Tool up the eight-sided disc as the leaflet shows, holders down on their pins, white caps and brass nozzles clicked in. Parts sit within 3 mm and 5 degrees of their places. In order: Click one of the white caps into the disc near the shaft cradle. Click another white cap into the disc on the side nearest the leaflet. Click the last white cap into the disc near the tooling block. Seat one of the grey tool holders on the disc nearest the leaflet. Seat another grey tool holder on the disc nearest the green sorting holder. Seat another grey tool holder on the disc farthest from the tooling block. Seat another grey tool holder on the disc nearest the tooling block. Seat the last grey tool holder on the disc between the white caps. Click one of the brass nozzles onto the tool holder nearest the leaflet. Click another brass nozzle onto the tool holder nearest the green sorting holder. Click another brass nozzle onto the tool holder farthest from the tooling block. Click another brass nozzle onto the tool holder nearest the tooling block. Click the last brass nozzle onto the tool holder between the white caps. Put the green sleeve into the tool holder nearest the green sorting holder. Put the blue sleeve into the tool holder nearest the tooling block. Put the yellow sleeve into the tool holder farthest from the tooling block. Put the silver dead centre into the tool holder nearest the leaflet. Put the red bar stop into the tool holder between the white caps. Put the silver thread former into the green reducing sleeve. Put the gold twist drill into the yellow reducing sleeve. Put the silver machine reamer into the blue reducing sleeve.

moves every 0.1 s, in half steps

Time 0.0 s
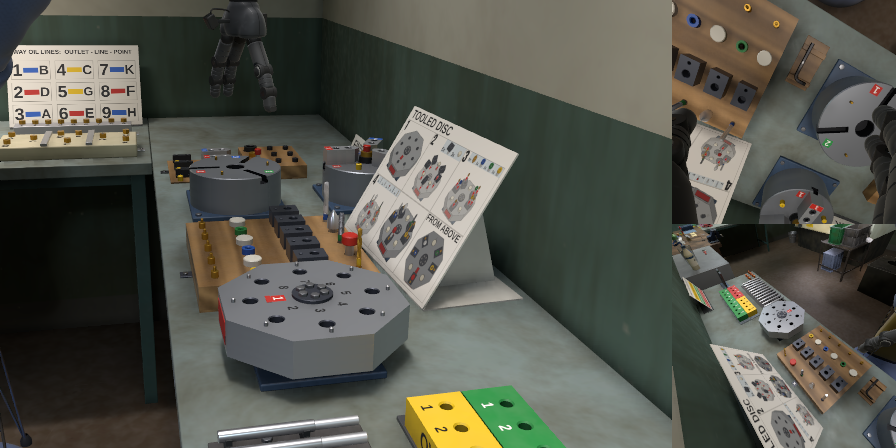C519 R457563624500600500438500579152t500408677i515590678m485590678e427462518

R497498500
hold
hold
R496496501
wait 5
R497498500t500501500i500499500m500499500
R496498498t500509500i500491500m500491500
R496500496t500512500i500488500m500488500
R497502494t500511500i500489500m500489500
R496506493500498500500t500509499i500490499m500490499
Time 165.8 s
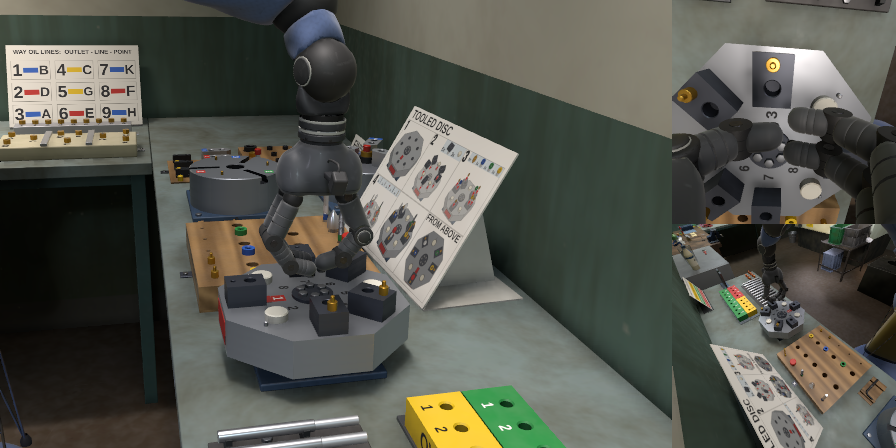C519 R495596486497600499403497474002t500487658i515512660m485511659e394477461

R441492594
R439496596
R439500596
R441502594
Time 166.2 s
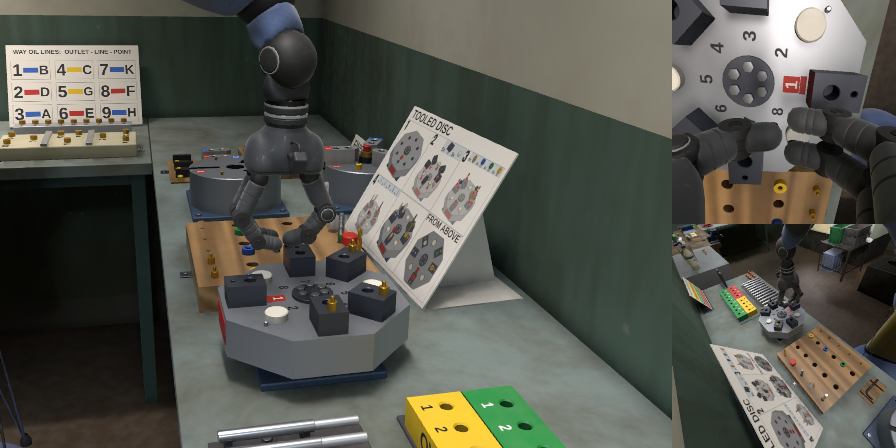C519 R483596506498600499403497474002t500487658i515512660m485511660e390476460

R439506596
R439508596
R439510596
R441512594
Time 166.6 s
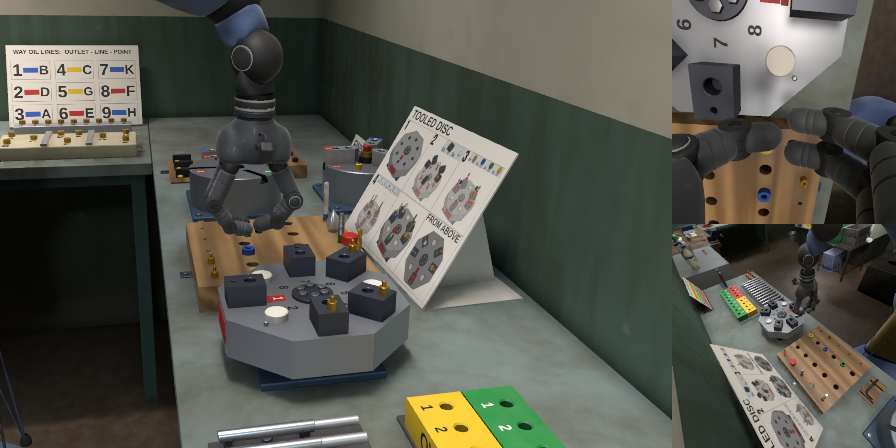C519 R470598526498600498403497474002t500487658i515512660m485511660e392477460

R441518594
R441522594e538514511
R442526593e543512517
R442534590
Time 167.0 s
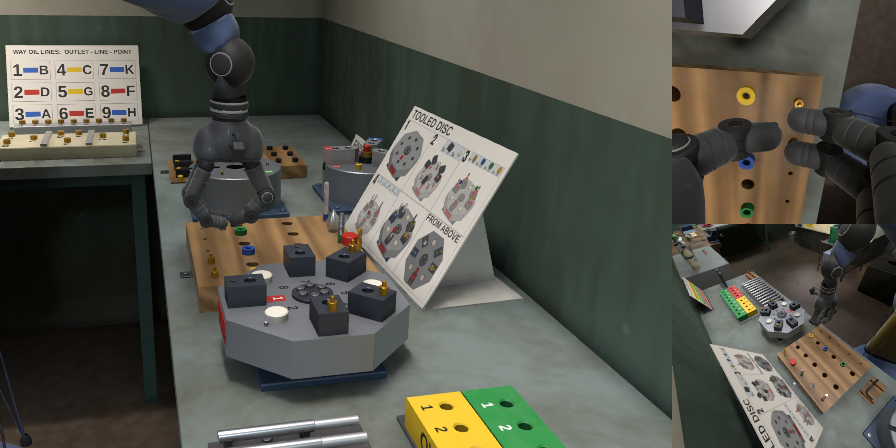C519 R458604546497600498403497474002t500487658i515512660m485511660e399478463

R447544583
R457556568
R469560549
R481550526
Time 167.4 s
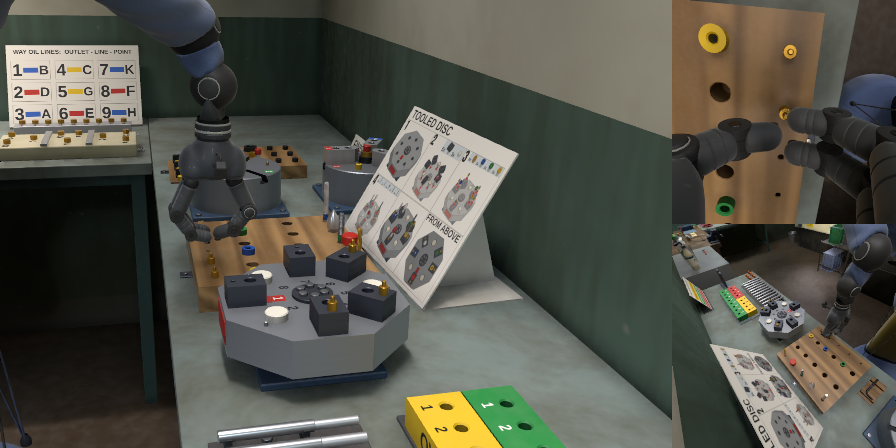C519 R450616558497600498403496474002t500487658i515512660m485511660e412483468

R491534511
R497516503
hold
hold
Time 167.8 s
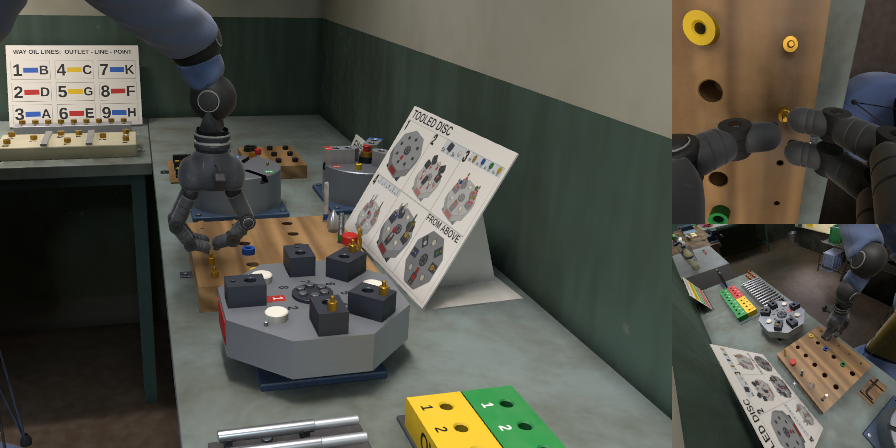C519 R450619559497600499403497474002t500487658i515512660m485511660e415486469

hold
R497500500
R496504501
R496508501
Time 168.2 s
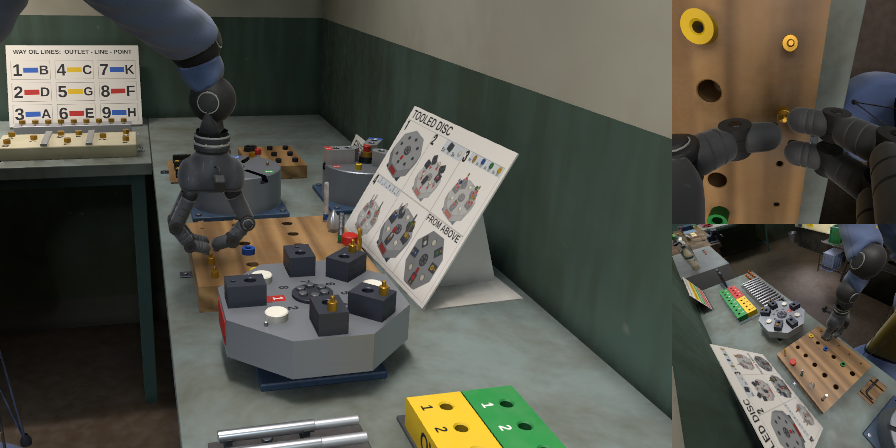C519 R450620559497600499403497474002t500487658i515512660m485511660e415486468

R499510501
R497508500
R497506500
hold
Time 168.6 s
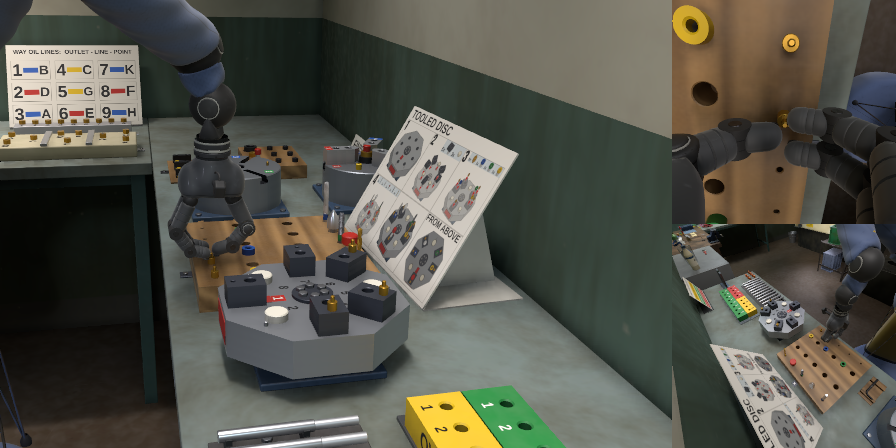C519 R450622559497600499403497474002t500487658i515512660m485511660e417488469

hold
hold
hold
Rt500504500i500495500m500496500
hold
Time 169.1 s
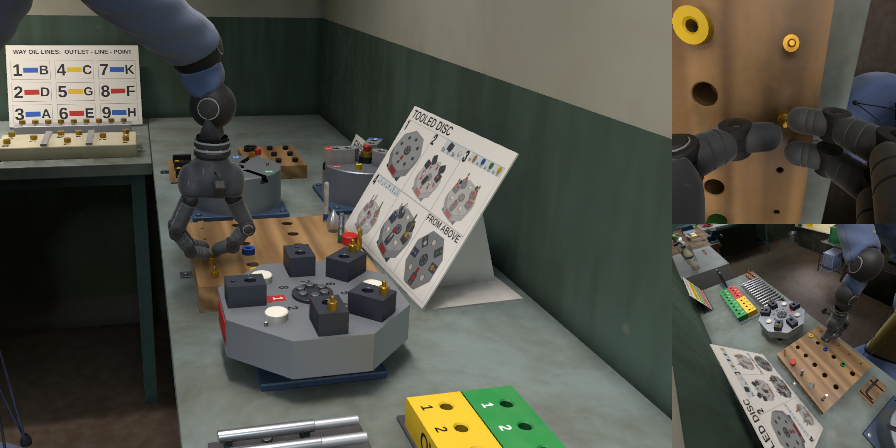C519 R450622559497600499403497474001t500487658i515511660m485511660e417488469

Rm500496500
Rt500500499i500500499m500501500
Rt500502498i500498498m500500499
hold
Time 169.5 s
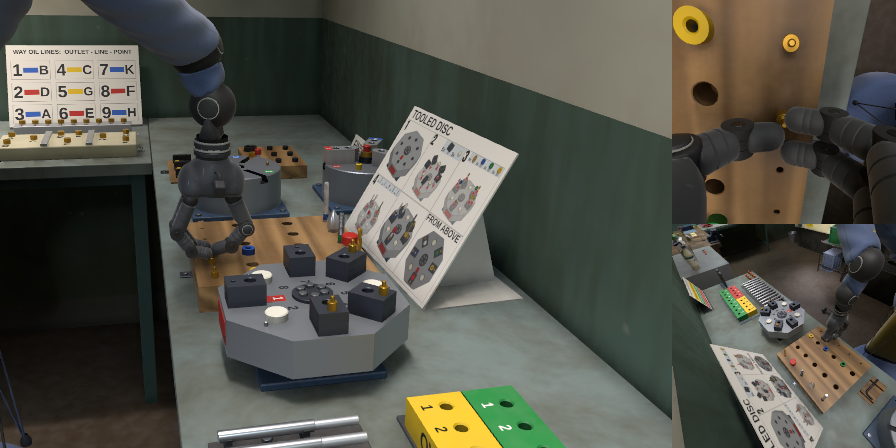C519 R450622559497600499403497474000t500489658i515510660m485509660e417488469

Rt500503499i500497499m500499499
Rm500499500
hold
hold
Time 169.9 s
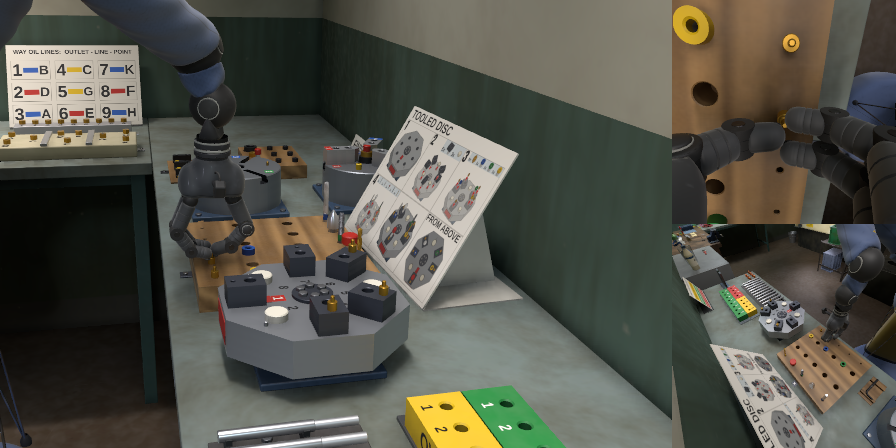C519 R450622559497600499403497474000t500489658i515510660m485508659e417488469

R497486500
R499470501
R499456501
R501444499
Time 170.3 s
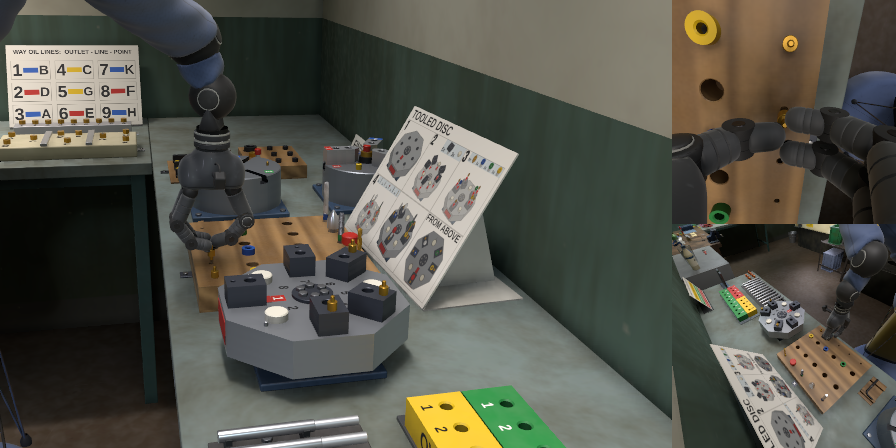C519 R450617559497600499403497474000t500489658i515510660m485508659e414485468

R513428488e456466494
R528416477
R545420463
R558436454
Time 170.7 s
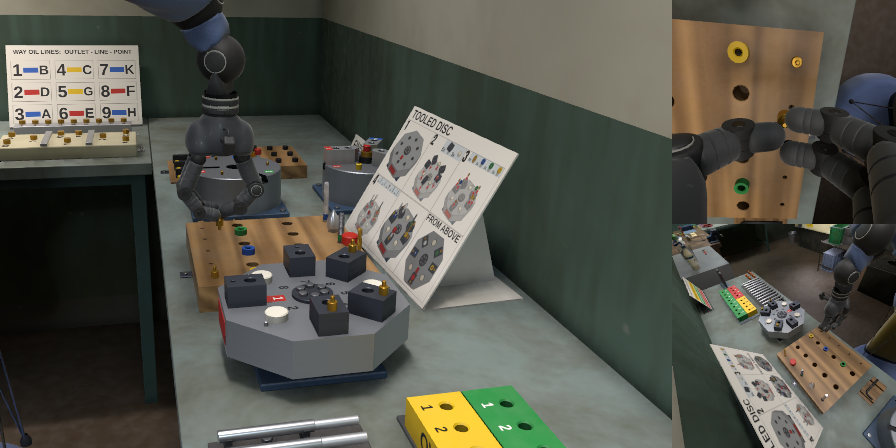C519 R456601554497600500403497474000t500489658i515510660m485507659e403478467

R570452445
R574466441
R577478439
R577486436
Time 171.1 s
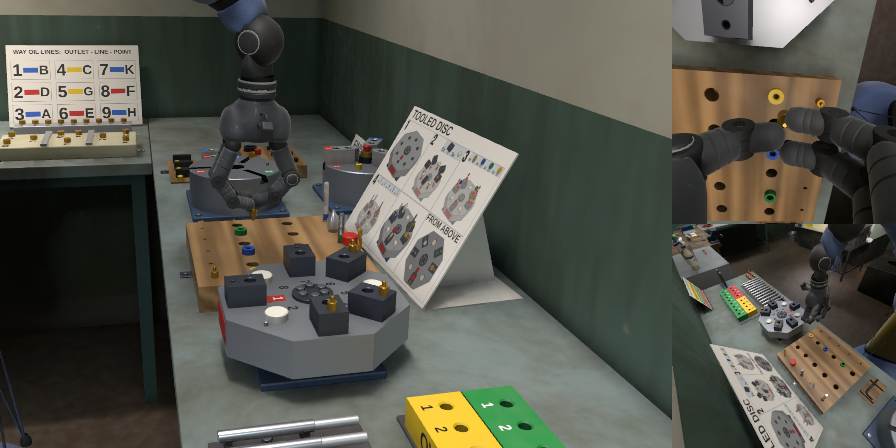C519 R472594542496600500403496474000t500489658i515510660m485507659e400476466

R575496437
R570508443
R549518459
R526522478
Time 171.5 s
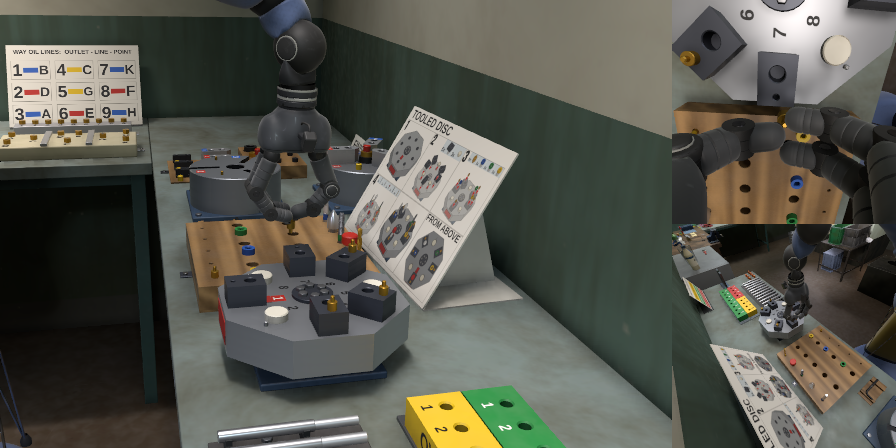C519 R487595530496600500403496474000t500489658i515510660m485507659e404477468

R507516493
R499504499
hold
hold
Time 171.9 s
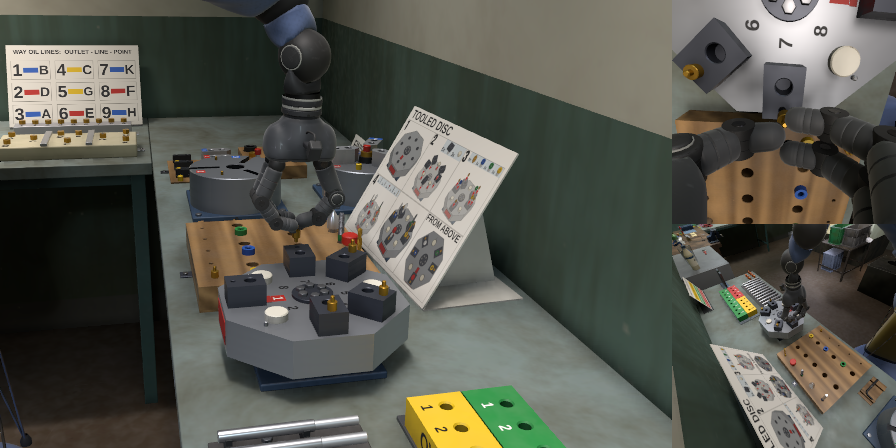C519 R488597529497600499403497474000t500489658i515510660m485507659e405478468

R500500503
R500504503
R500504503
R499502501
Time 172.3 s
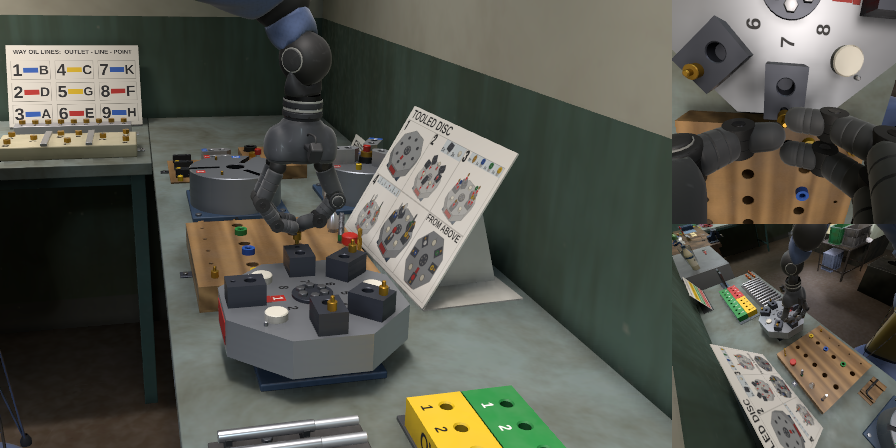C519 R489598529497600499403497474000t500489658i515510660m485507659e406478468

R497500500
R497500500e504500504
R497502500e506502503
hold
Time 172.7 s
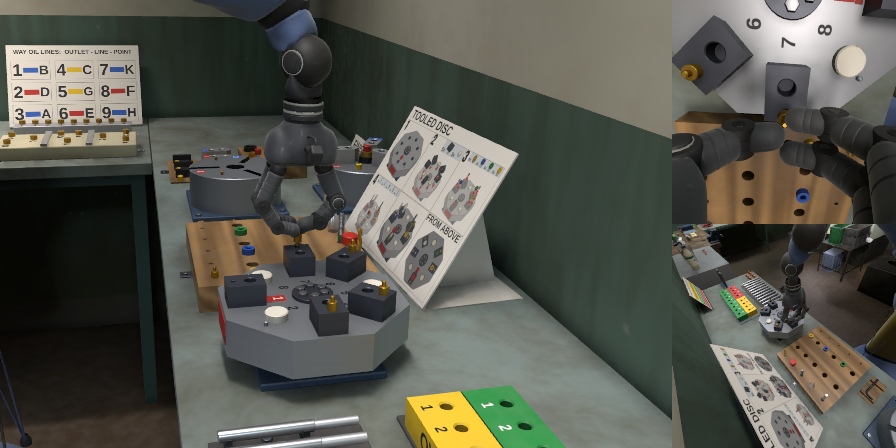C519 R489599529497600499403497474000t500489658i515510660m485507659e406478468

R497500500
hold
hold
R496504501
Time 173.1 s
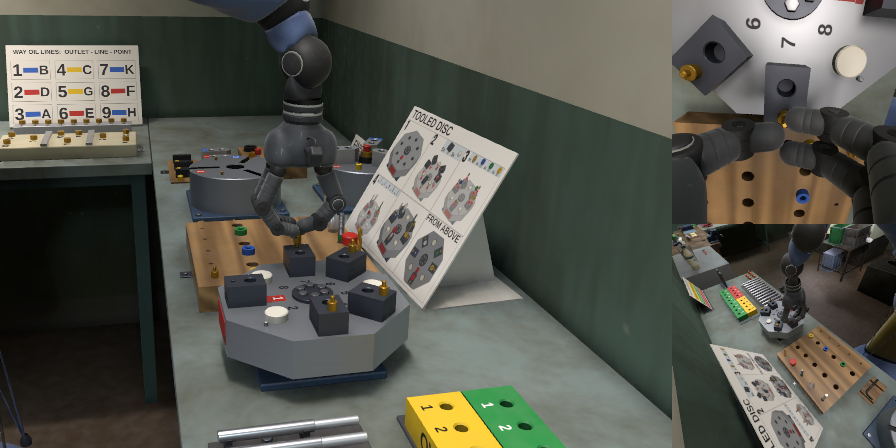C519 R489600529497600499403497474000t500489658i515510660m485507659e406478468

R496508501
R497514500
R497522500
R497528500
